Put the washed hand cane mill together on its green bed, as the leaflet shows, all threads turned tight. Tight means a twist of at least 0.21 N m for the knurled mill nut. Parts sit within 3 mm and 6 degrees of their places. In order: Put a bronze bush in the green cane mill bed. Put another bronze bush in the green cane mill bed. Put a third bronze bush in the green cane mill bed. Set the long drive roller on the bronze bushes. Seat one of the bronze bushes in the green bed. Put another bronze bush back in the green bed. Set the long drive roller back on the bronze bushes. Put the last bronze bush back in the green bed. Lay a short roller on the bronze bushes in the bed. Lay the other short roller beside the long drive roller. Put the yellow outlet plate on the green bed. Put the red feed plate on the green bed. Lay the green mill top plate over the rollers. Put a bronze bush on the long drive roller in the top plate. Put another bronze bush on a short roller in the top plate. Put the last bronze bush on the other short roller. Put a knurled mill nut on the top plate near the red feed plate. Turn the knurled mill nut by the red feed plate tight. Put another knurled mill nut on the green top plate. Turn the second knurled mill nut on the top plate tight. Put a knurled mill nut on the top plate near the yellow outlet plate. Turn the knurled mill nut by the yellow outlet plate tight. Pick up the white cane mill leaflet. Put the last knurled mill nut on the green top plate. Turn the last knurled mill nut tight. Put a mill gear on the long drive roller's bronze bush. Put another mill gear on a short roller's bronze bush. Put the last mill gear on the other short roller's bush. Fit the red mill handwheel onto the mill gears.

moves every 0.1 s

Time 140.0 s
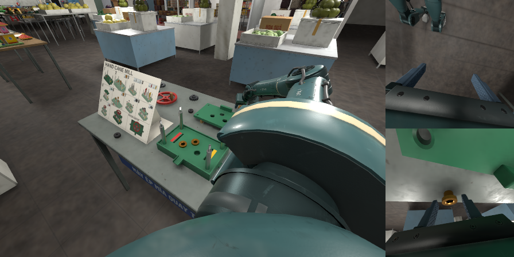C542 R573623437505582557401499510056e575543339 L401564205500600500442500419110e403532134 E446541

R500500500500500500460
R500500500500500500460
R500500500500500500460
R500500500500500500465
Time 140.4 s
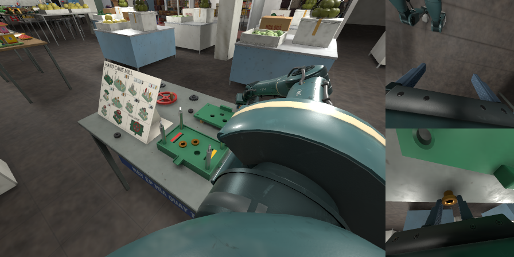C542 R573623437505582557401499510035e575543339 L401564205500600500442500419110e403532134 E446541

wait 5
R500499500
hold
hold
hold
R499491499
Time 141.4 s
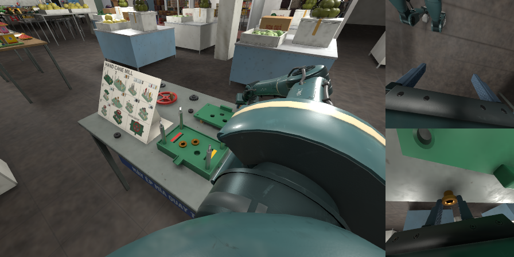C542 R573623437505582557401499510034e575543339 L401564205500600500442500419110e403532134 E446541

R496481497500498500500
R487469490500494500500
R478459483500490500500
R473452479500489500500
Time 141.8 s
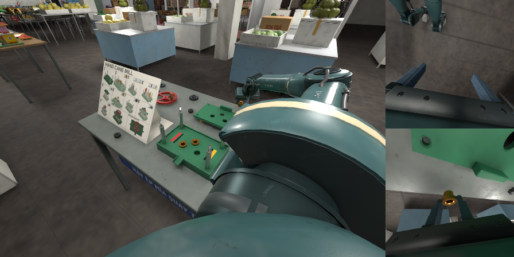C542 R568611433500582557400499502034e583542332 L401564205500600500442500419110e403532134 E446541

R471451477500488500500
R471452477500487500500
R470452476499487501500
R466457473499487501500
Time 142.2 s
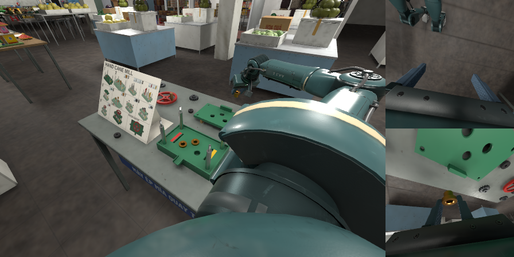C542 R557592424492582557401499487034e591541323 L401564205500600500442500419110e403532134 E446541

R462463470499486500500e507502490
R458474466500486500500e505503493
R454483462499486500500e504502494
R451492460499486500500e502500497
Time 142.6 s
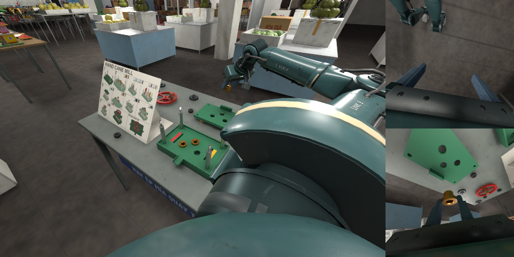C542 R538577408480582553406499465034e594541320 L401563205500600500442500419110e403532134 E446541

R451498460499487501500e500499500
R451501459499487501500e498501502
R452501460499487500500
R453501461499488500500
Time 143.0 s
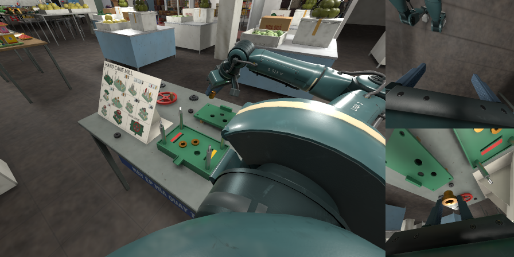C542 R520576394471582549413499450034e593541320 L401564205500600500442500419110e403532134 E446541

R457501464499489500500
R468501473499491501500
R480501482499494501500
R491500491
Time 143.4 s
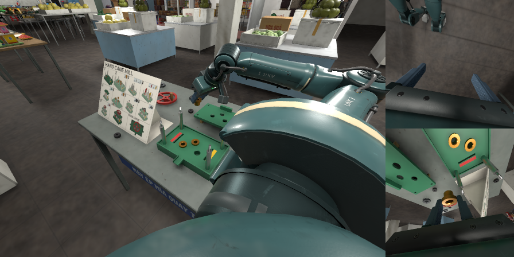C542 R503577380464583543422498438034e590540324 L401564205500600500442500419110e403532134 E446541

R497500497500499500500
hold
hold
hold
B502502497
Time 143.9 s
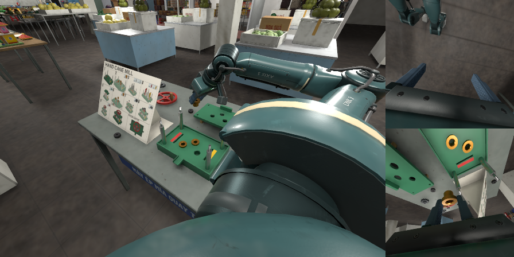C542 R502577379463583543422498437034e590540324 L401564205500600500442500419110e403532134 E446541

B504504490
B506507483
B509510476
R500499500 B511514470
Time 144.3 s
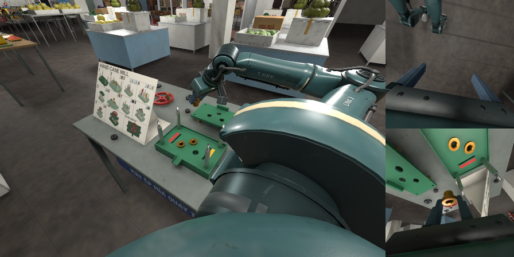C542 R502577379463583543422498437034e590540324 L401564205500600500442500419110e403532134 E446541

B514517463
B516519456
B519521450
B521523446
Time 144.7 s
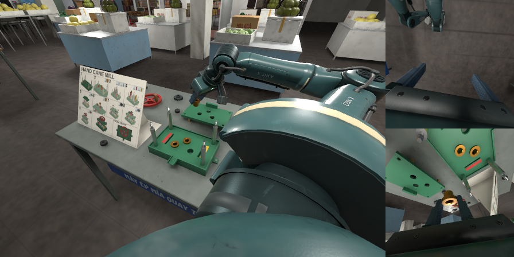C542 R502576379463583543422498437034e590540325 L401564205500600500442500419110e403532134 E446541

B523525440
B524527435
B526529431
B528531427
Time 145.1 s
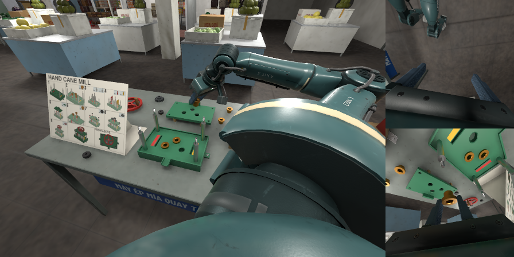C542 R502576379463583543422498437034e590540325 L401564205500600500442500419110e403532134 E446541

B530532424
B531533421
B531533420
B532535417
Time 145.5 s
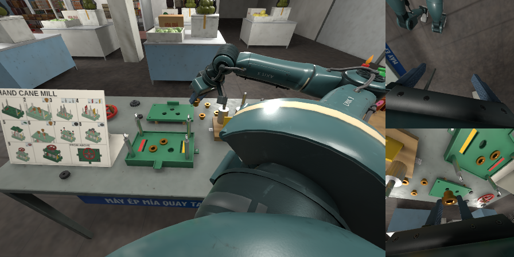C542 R502576379463583543422498437034e590540325 L401564205500600500442500419110e403532134 E446541

B532535417
B533535415
B532534416
B533535416
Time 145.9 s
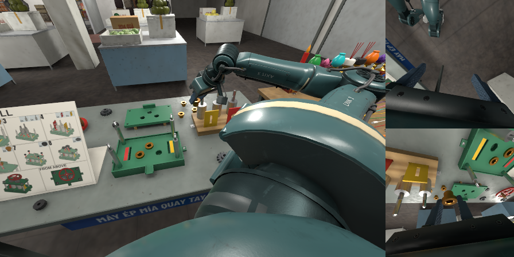C542 R502576379463583543422498437034e590540325 L401564205500600500442500419110e403532134 E446541

B532535417
B531533421
B530533421
B529531425
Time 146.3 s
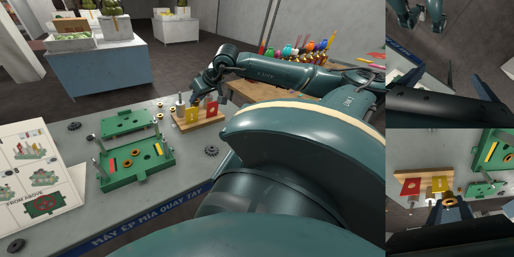C542 R502576379463583543422498437034e590540324 L401564205500600500442500419110e403532134 E446541

B528530428
B526528433
B523527438
B522525442
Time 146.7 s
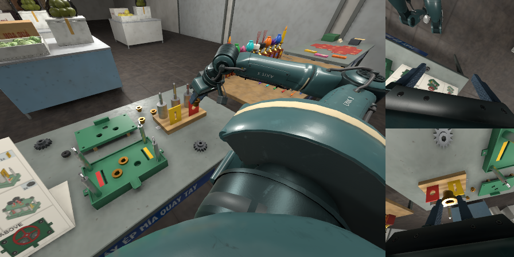C542 R502576379463583543422498437034e591540322 L401564205500600500442500419110e399532136 E446541

B519522448
B517520453
B515518459
B513515466
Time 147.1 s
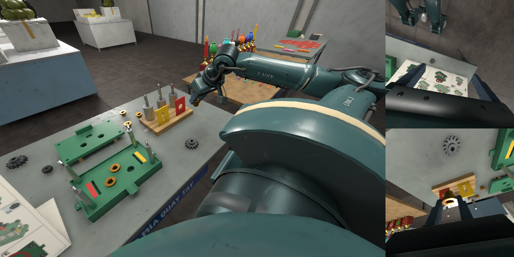C542 R502576379463583543422498437034e590540324 L401564205500600500442500419110e403532134 E446541

B510512472
B508509478
B505506486
B503503493
